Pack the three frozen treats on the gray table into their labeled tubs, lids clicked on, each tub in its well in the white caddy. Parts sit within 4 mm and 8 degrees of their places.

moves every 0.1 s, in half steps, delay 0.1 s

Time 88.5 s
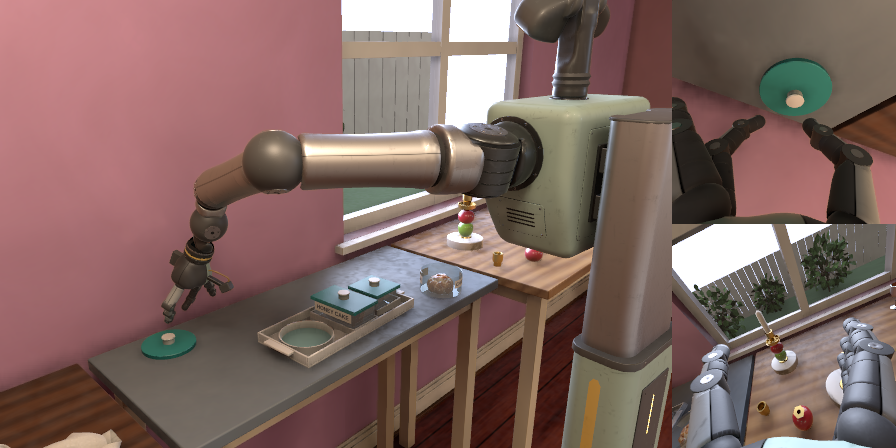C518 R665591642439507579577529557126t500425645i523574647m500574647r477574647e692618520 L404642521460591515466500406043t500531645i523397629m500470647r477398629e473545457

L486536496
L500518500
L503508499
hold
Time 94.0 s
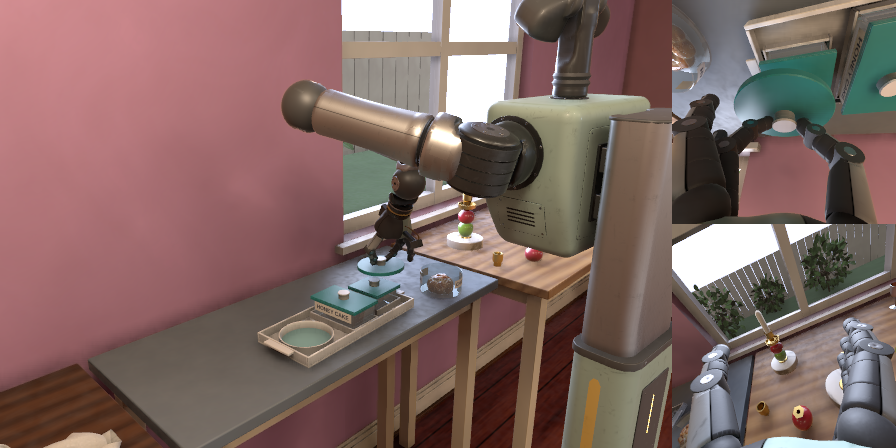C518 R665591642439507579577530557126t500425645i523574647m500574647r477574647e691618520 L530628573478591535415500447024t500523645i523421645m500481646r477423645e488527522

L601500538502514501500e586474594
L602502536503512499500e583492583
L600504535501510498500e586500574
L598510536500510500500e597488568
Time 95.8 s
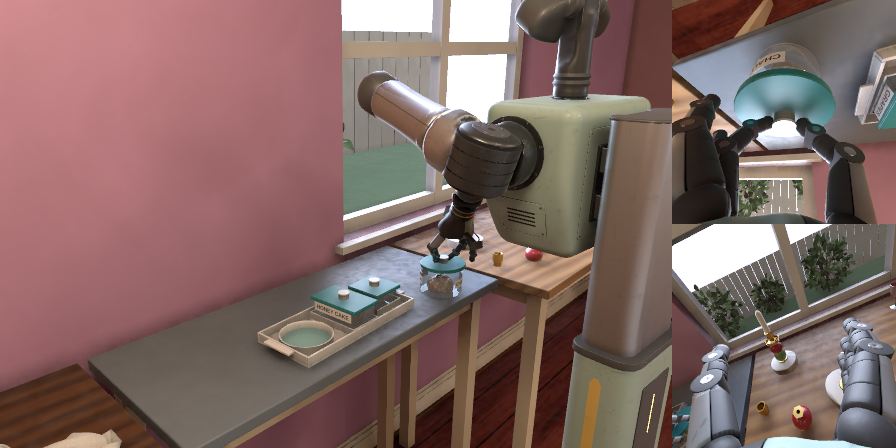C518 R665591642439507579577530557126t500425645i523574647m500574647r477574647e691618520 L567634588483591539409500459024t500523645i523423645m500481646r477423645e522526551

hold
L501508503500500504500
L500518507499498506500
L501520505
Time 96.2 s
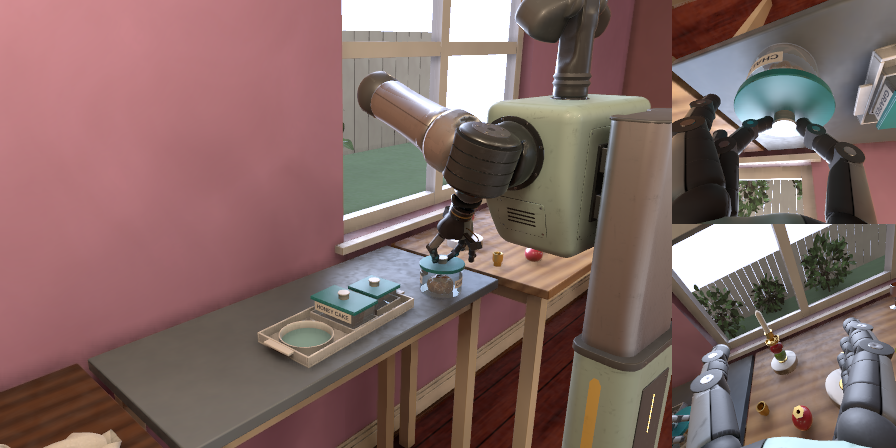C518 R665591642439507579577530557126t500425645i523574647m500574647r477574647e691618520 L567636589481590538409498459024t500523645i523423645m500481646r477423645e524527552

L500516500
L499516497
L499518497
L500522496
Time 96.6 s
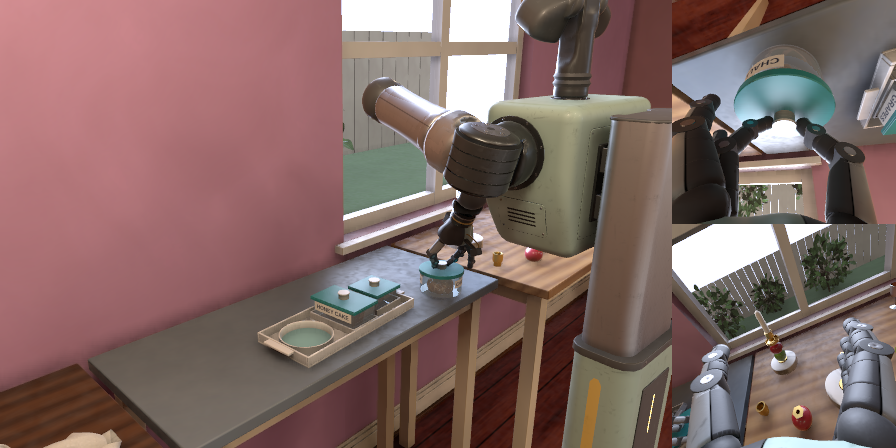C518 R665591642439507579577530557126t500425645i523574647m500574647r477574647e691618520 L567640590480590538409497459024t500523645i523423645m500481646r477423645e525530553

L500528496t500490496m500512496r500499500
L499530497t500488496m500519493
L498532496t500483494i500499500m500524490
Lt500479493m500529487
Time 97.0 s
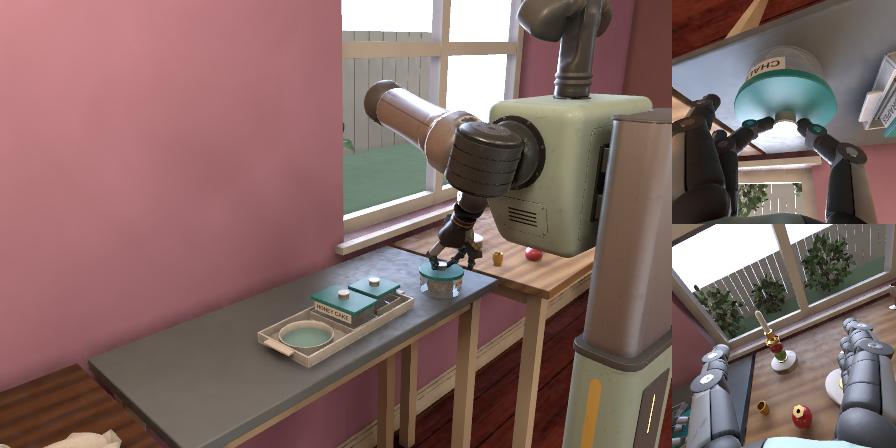C518 R665591642439507579577530557126t500425645i523574647m500574647r477574647e691618520 L567640590479590539409497458024t500524644i523423645m500482645r477422645e525531554

L498528496t500476491m500532484
L499518495t500475490i500501500m500534483
L499506495e497498498
L499490495e496486495
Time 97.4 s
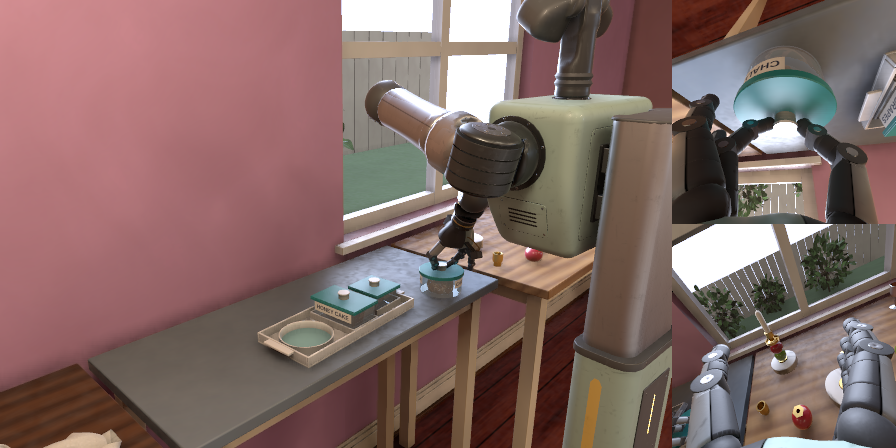C518 R665591642439507579577530557126t500425645i523574647m500574647r477574647e691618520 L567640590478590538409496459022t500523643i523422645m500483644r477422645e526530554

L499474495
L499460497t500479492m500531485r500501500
L500462496t500485496i500502501m500523491r500502501
L499476497t500490498m500516495r500502501
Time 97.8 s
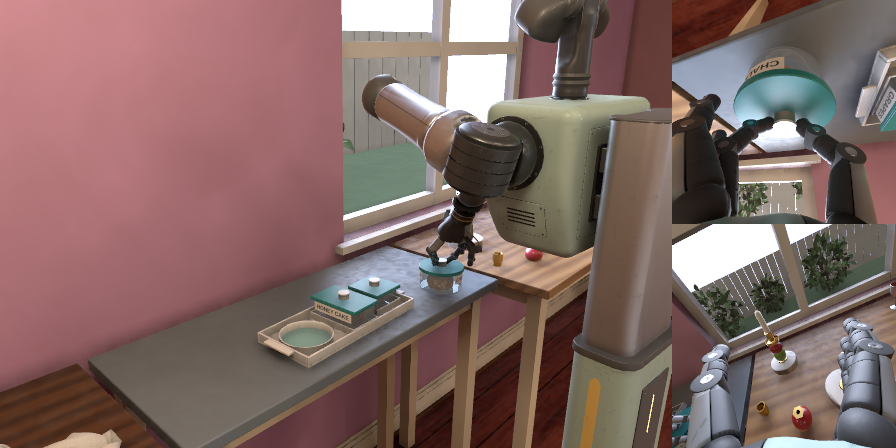C518 R665591642439507579577530557126t500425645i523574647m500574647r477574647e691618520 L567635589480590538409497459022t500522644i523423645m500482645r477423645e524526552

Lt500487496i500501501m500519493r500501500
Lt500484495i500499500m500523491
Lt500481493m500525489r500499500
Lt500480492m500527487
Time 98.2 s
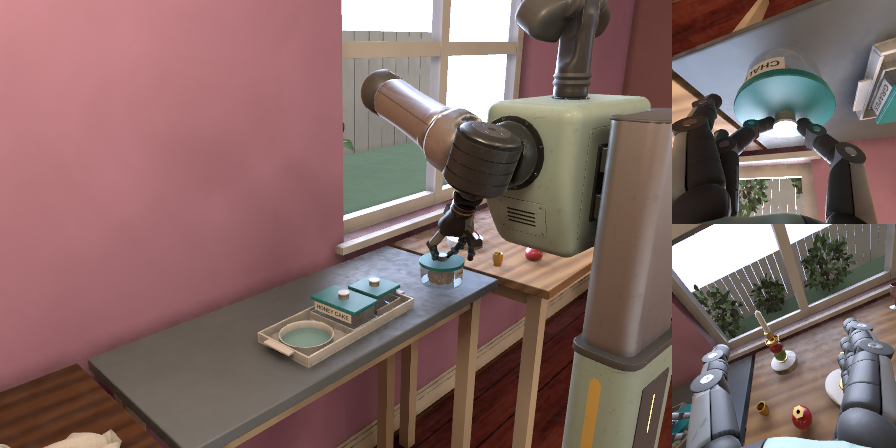C518 R665591643439507579577530557126t500425645i523574647m500574647r477574647e691618520 L567633590480590538409497459023t500523645i523423646m500483645r477424646e524525552

L500496496t500479491m500529486r500499500
L500480496
L498458496499502502500t500479492
L487428494499504502500t500480492e484444472
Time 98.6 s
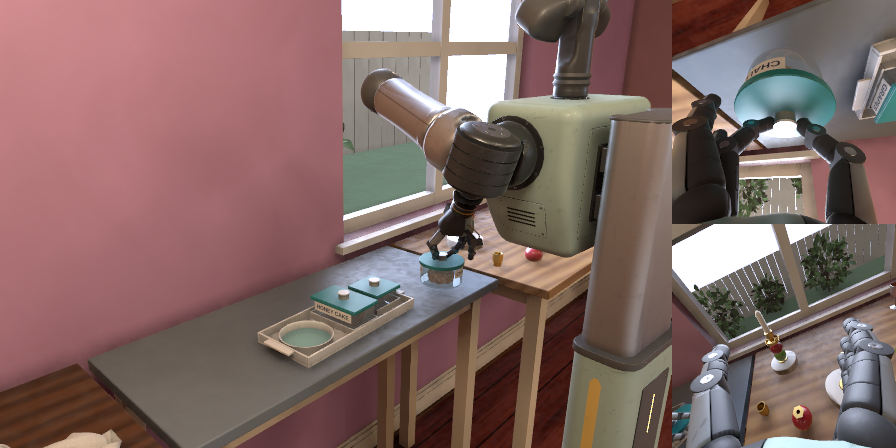C518 R665591642439507579577530557126t500425645i523574647m500574647r477574647e691618520 L567630589480590538409497459022t500523644i523423645m500483645r477423646e523522551

L476408490500504500500e481410451
L455406482500506500500e460408431
L437418476498508499500m500528487e436436421
L417444471498508499500e414466415
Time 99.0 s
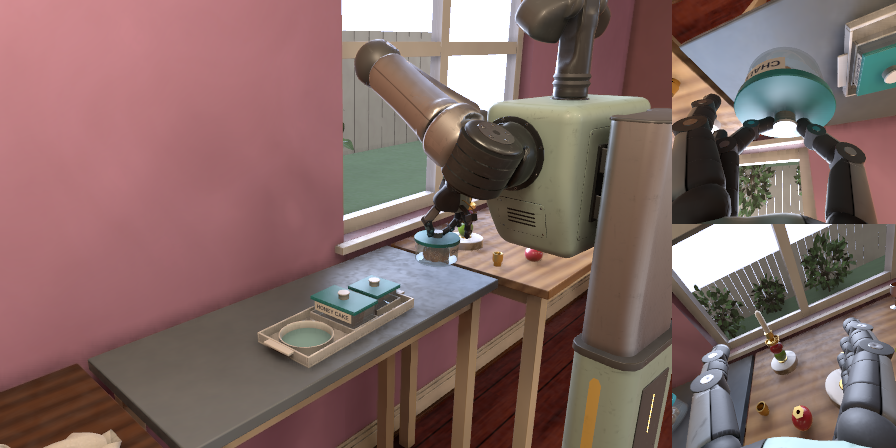C518 R665591642439507579577530557126t500425645i523574647m500574647r477574647e691618520 L560612587481590538407496463022t500523644i523423645m500483645r477423646e514505536

L401468466500506500500e407490411
L397486461500508500500e401516405
L398494457498508499500
L401498451498508499500
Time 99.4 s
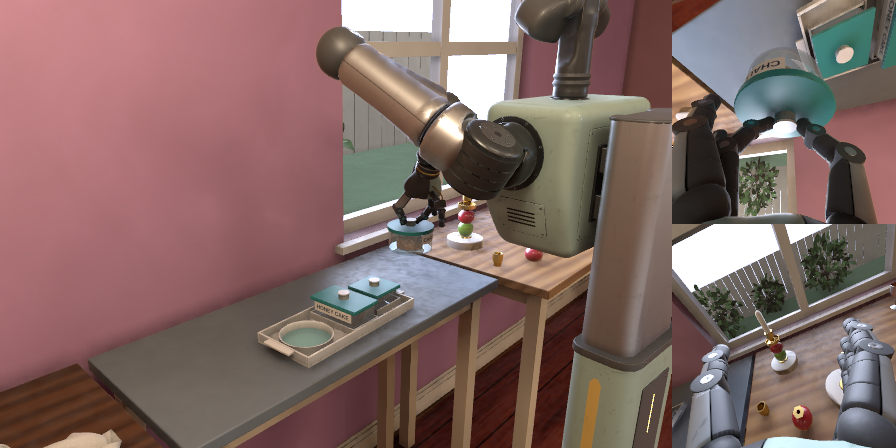C518 R665591642439507579577530557126t500425645i523574647m500574647r477574647e691618520 L539606579485591539405497469022t500523644i523423645m500483645r477423645e493507515

L401498447500508500500
L405498440500510500500
L409498438499510502500e453534366
L412498433499508502500e468536364
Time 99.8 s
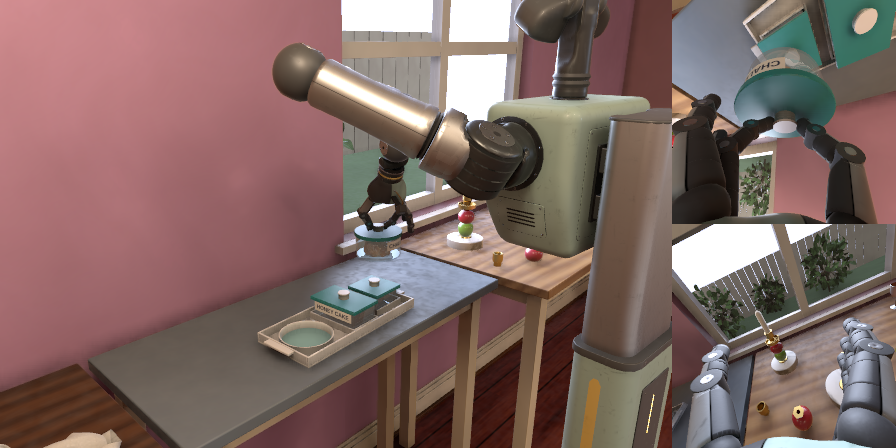C518 R665591642439507579577530557126t500425645i523574647m500574647r477574647e692618520 L518606567488591539403498476022t500523644i523423645m500483645r477423645e479515486

L415498427498508499500e480546357
L420498423498508499500e491554357
L422496420499508502500e504560362
L427496416499508502500e517566368
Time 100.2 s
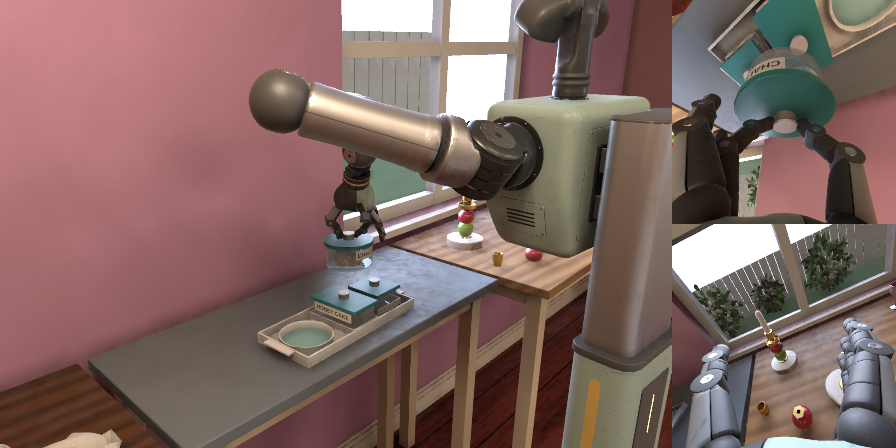C518 R665591642439507579577530557126t500425645i523574647m500574647r477574647e691618520 L500606551492592539402499482022t500523644i523423645m500483645r477423645e477526454

L433498415499508502500e528572377
L439498416500508500500e538574392
L444502419500508500500
L454528432499506502500
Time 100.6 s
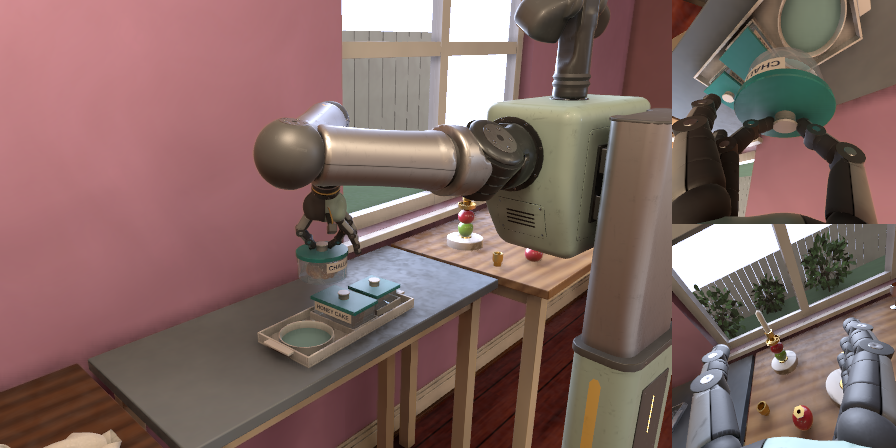C518 R665591642439507579577530557126t500425645i523574647m500574647r477574647e692618520 L485606532495591540401499489022t500523644i523423645m500483645r477423645e485543429

L469560451497506501500
L482586472497506501500
L491594488500504500500
L498572496500502500500
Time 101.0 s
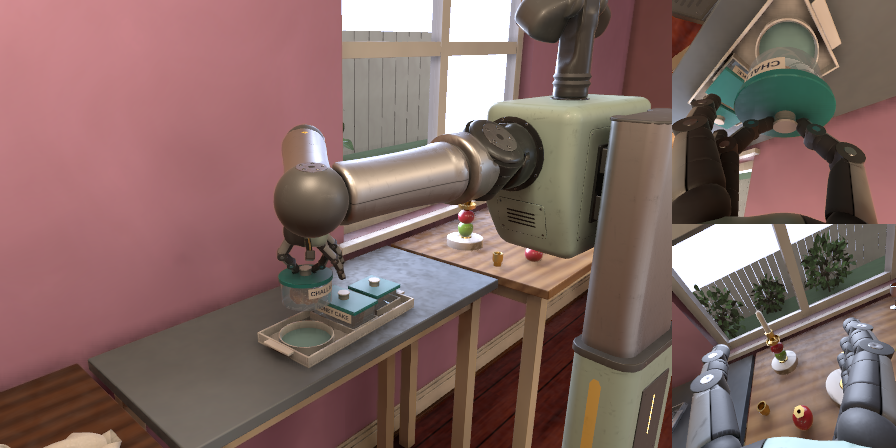C518 R665591642439507579577529557126t500425645i523574647m500574647r477574647e692618520 L479621523497592539400499494022t500523644i523423645m500483645r477423646e490551422

L501544498500502500500
L504522500
L503508499
hold
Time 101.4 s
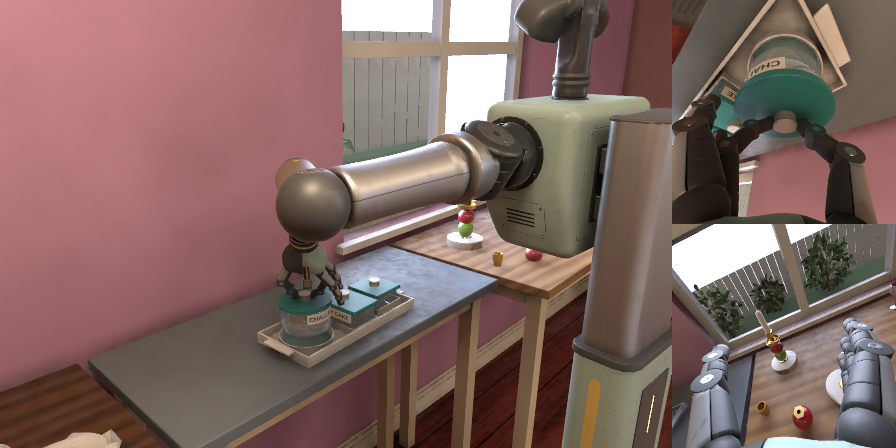C518 R665591642439507579577529557126t500425645i523574647m500574647r477574647e692618520 L479630522497592539400499495022t500523644i523423645m500483645r477423646e489551422

L502498501
L502498501
hold
hold
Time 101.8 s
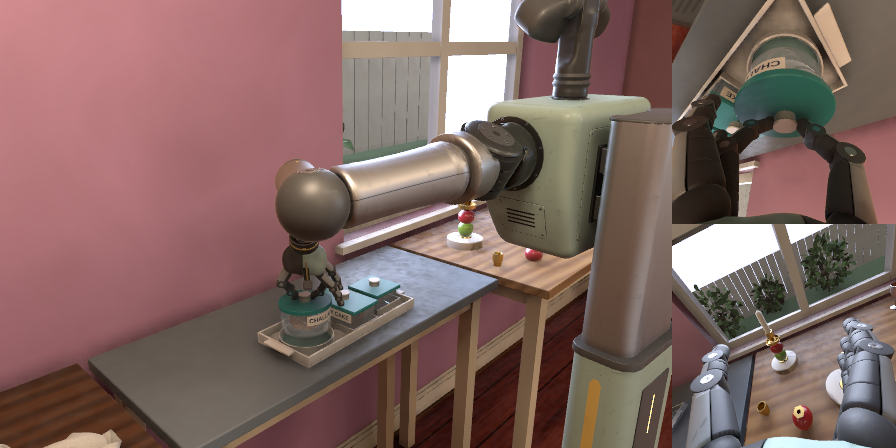C518 R665591642439507579577529557126t500425645i523574647m500574647r477574647e692618520 L479630522497592540400499495022t500523644i523423645m500483645r477423646e489551422

hold
L504498500
L506498501
hold
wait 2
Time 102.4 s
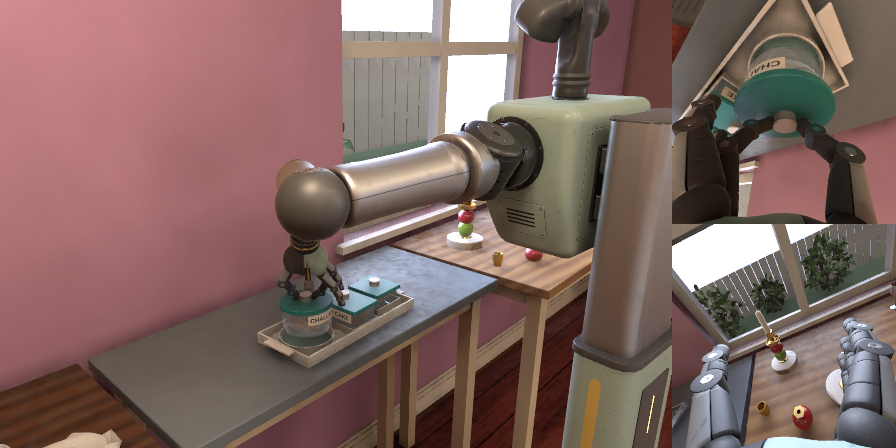C518 R665591642439507579577530557126t500425645i523574647m500574647r477574647e692618520 L479631523497592540400499495022t500523644i523423645m500483645r477423646e489551423

L499504497499498497500
L496512495497496493500
L495516497
L496516500
L496516502
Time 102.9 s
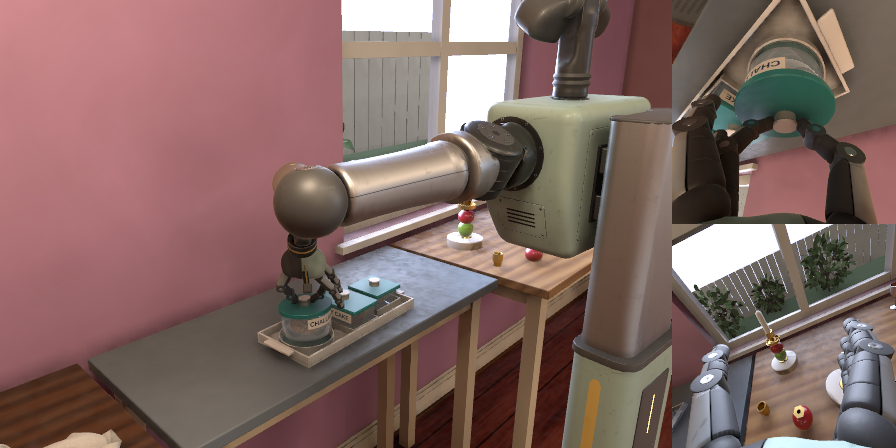C518 R665591642439507579577529557126t500425645i523574647m500574647r477574647e692618520 L478634522499592538400502493022t500523644i523423645m500483645r477423646e488551424

L496514502502500501500
L503512499504500505500
L509512496505500508500
L510512495504500509500
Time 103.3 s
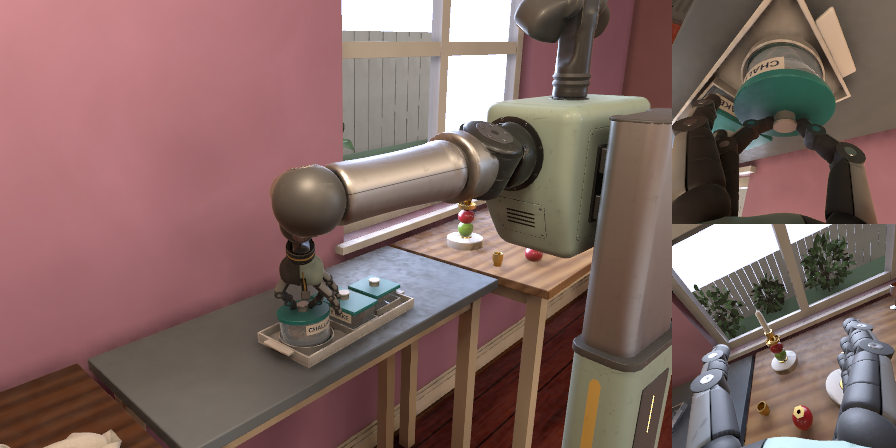C518 R665591642439507579577530557126t500425645i523574647m500574647r477574647e692618520 L478637522497592540400500493022t500523644i523423645m500483645r477423646e489551423

L509508496503500507500
L507502500
hold
L503498499499500502500
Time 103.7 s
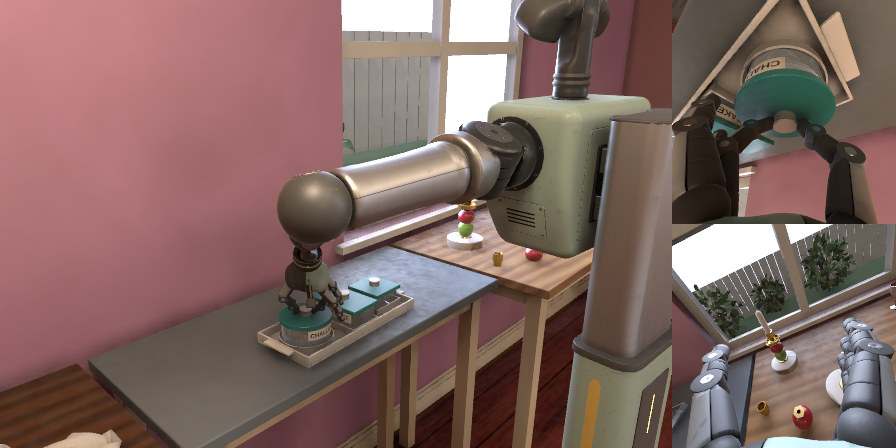C518 R665591642439507579577529557126t500425645i523574647m500574647r477574647e692618520 L479639522494591541400497493022t500523644i523423645m500483645r477423646e490552422

hold
L503498499500500500500
hold
L501498498
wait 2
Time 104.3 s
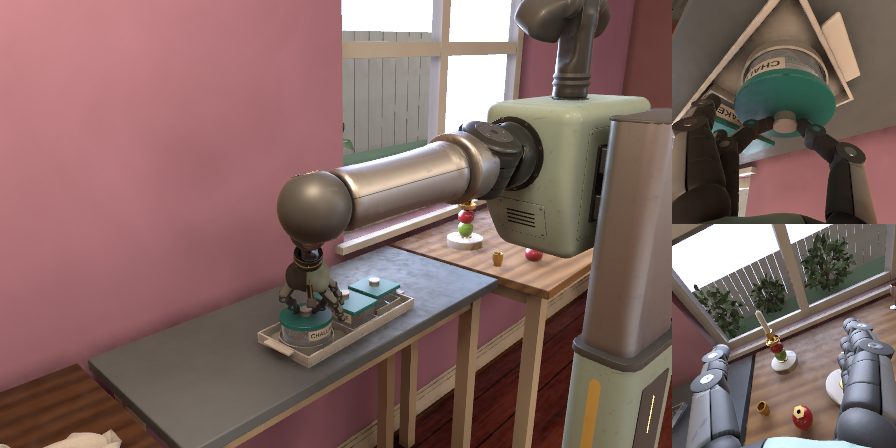C518 R665591642439507579577530557126t500425645i523574647m500574647r477574647e692618520 L479639522494591541400496493022t500523644i523423645m500483645r477423646e490552422

Lt500485495m500521491
Lt500495499m500508498
L500496500t500501500m500500501
L500494500m500499500
L500494500t500501500
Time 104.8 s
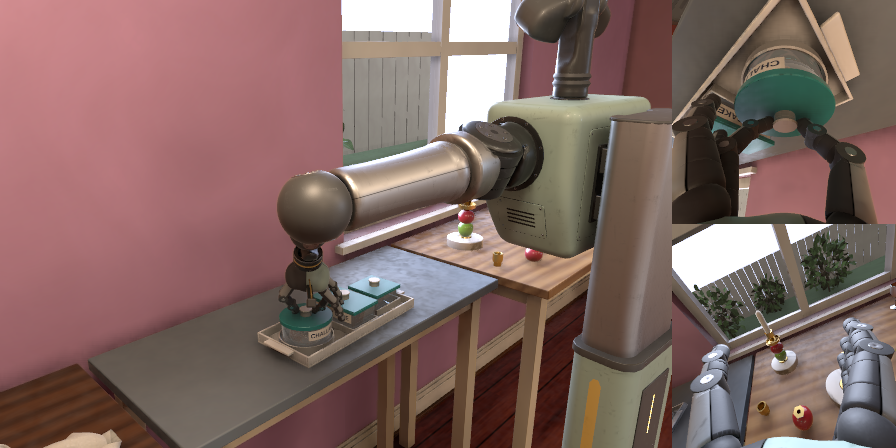C518 R665591642439507579577530557126t500425645i523574647m500574647r477574647e692618520 L479639522494591541400496493026t500525645i523423645m500481646r477423646e490552422

L503492499m500500499
L503484499t500502499m500498499
L503470499501500503500t500507500i500492496m500492500r500492496
L503446499504500509500t500510500i500486492m500486500r500486492e518520478
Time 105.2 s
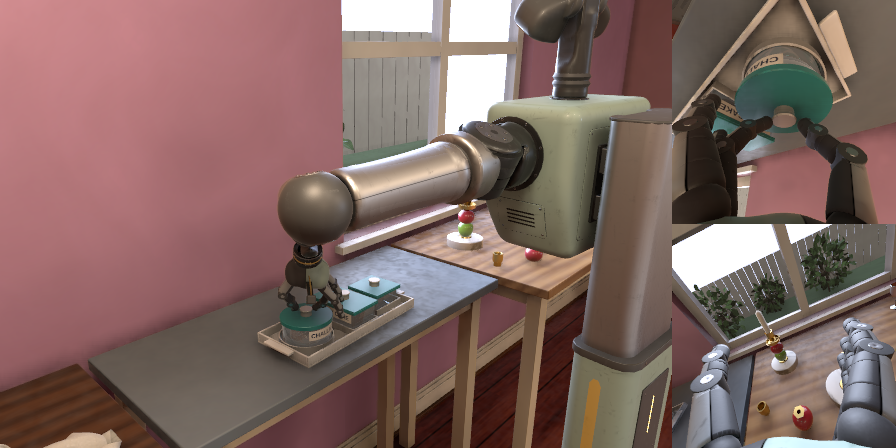C518 R665591642439507579577530557126t500425645i523574647m500574647r477574647e692618520 L479635522493591541400496493031t500527644i523422645m500478646r477421645e491552421

L503422499511500516500t500512501i500483490m500486501r500483490
L504412498514500523500t500513500i500487491m500487500r500487491
L503418495512500523500t500510500i500490493m500491500r500489492
L503446499510500515500i500492494m500494500r500491493
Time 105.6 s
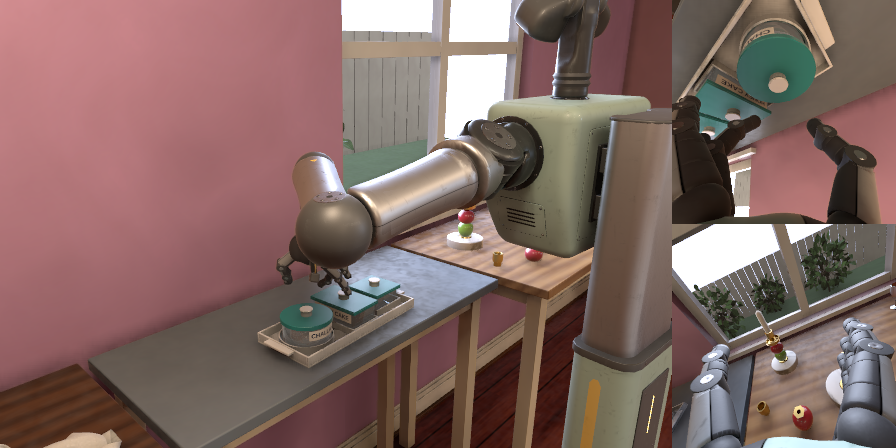C518 R665591642439507579577530557126t500425645i523574647m500574647r477574647e691618520 L480618521480585549402482492060t500540645i523405634m500462646r477404634e498559414

L502476501505500508500t500503500i500493495
L500488500502500504500
L498490496501498503500e505516496
L495490490501496503500e510548503
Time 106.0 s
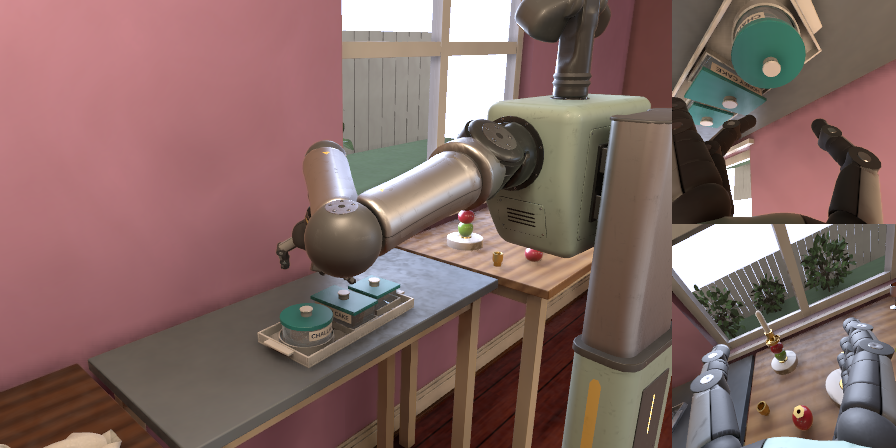C518 R665591642439507579577530557126t500425645i523574647m500574647r477574647e691618520 L479614521476583551403478491065t500542645i523397629m500460646r477398630e499561413

L496488491501496503500e509574512
L501488503502500504500e502584532
L504492509501504503500e496562530
L504496509e494526513
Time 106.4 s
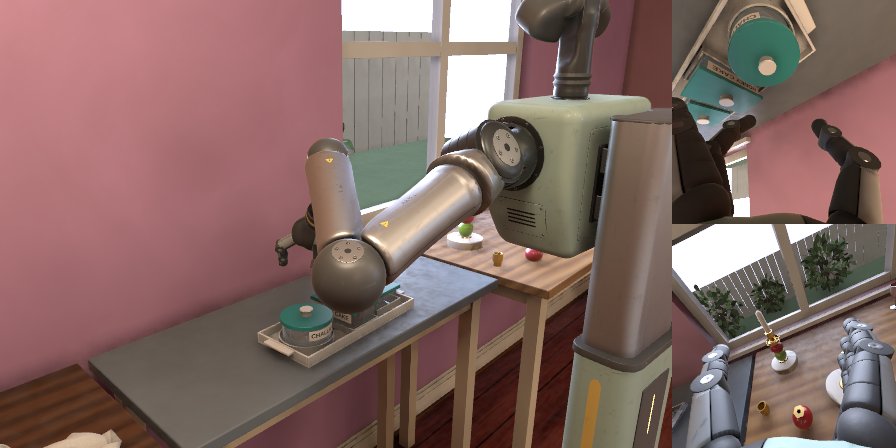C518 R665591642439507579577530557126t500425645i523574647m500574647r477574647e691618520 L479612521475582552403476491065t500542645i523397629m500459646r477398630e500577417

L502498504500500500500
hold
L501498498
hold
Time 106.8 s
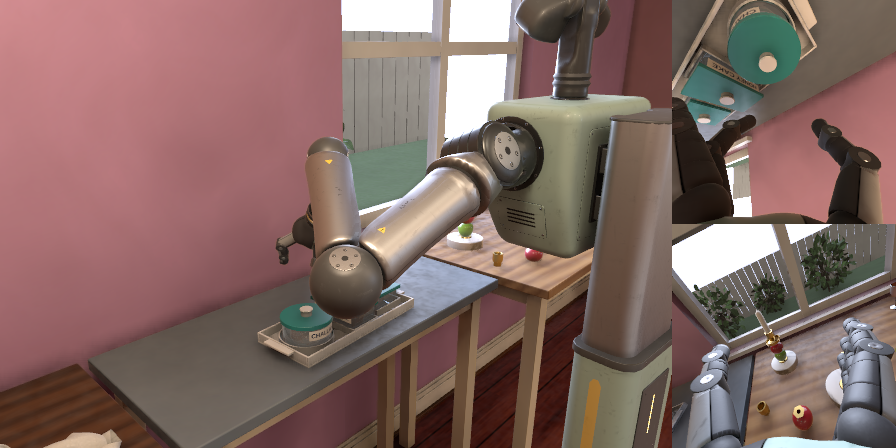C518 R665591642439507579577530557126t500425645i523574647m500574647r477574647e692618520 L479612522475582552403476491065t500542645i523397629m500459646r477398630e500577418

hold
hold
hold
hold
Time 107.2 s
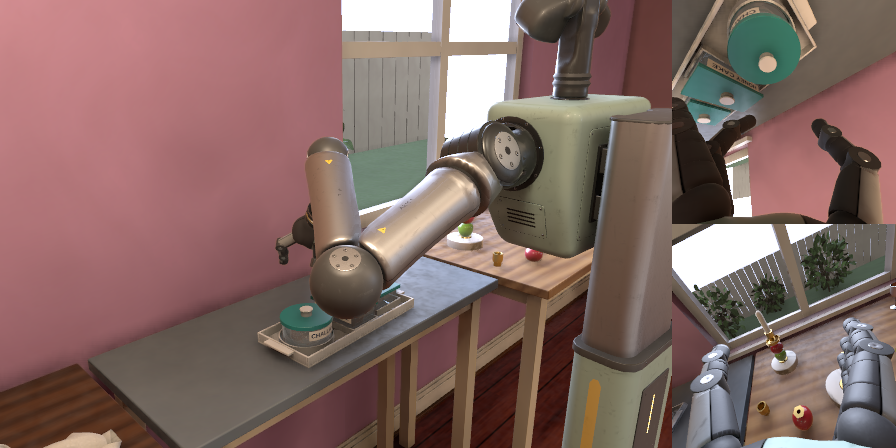C518 R665591642439507579577530557126t500425645i523574647m500574647r477574647e692618520 L479612522475582552403476491065t500542645i523397629m500459646r477398630e500577418

hold
hold
hold
hold
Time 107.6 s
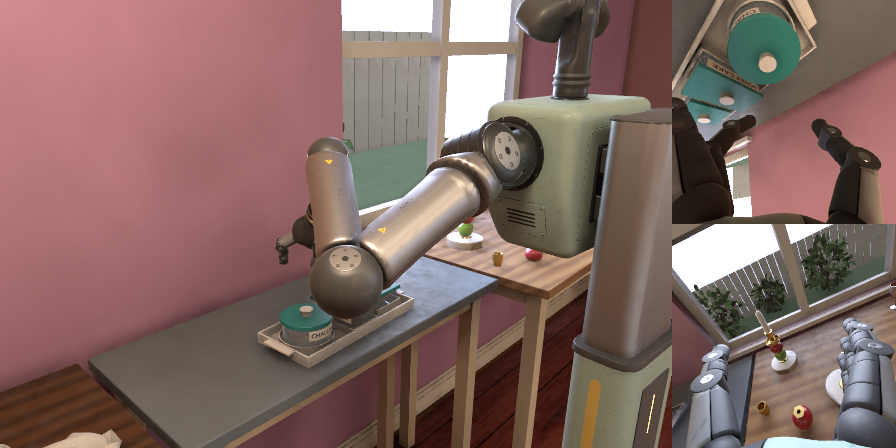C518 R665591642439507579577530557126t500425645i523574647m500574647r477574647e692618520 L479612522475582552403476491065t500542645i523397629m500459646r477398630e500577418

done
